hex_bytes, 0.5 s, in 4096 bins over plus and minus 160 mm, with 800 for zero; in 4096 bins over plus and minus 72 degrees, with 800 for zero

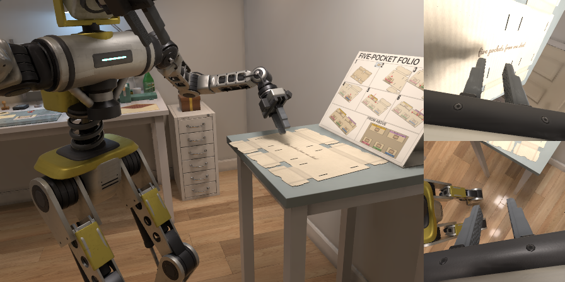R -114 21 699, 33 84 43, 84 -5 -54, 36. L 217 337 1072, 25 71 -66, 25 -71 -66, 26. Camera 1191, -2 33 95, 100 6 0

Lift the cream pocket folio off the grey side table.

7FC7E37E48127FE810AB67FB6C58B18067F67F7C32
